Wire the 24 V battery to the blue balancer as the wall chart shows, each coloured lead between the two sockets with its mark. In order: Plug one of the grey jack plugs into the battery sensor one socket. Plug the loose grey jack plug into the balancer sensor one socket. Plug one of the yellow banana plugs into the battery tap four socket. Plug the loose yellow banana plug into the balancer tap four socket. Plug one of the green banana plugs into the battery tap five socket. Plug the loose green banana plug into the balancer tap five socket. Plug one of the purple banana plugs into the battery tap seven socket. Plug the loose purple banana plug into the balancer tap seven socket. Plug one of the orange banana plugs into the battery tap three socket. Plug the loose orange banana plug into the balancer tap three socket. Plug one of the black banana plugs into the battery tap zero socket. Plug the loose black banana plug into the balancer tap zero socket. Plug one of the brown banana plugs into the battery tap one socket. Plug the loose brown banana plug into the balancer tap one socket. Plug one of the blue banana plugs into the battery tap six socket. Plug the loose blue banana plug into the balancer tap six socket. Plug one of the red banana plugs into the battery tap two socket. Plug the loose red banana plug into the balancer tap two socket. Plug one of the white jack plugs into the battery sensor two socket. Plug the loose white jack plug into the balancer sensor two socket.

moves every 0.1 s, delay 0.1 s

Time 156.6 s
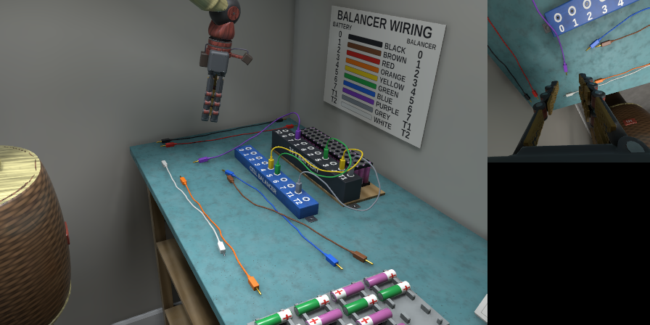C528 R473605530482598496520499402040e415484474

R479510502500489500500
R486508500
R494503499
R500498499501500500500
R500498498
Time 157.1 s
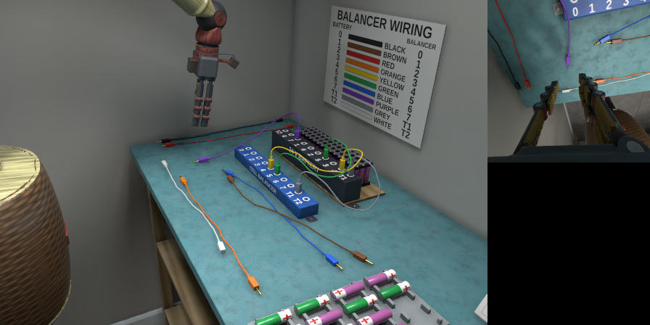C528 R467609531483598494530499404040e413484475

hold
R499499498500500500485e502509502
R501508499500501499500
R504522500501502498500
R509536502502504495500
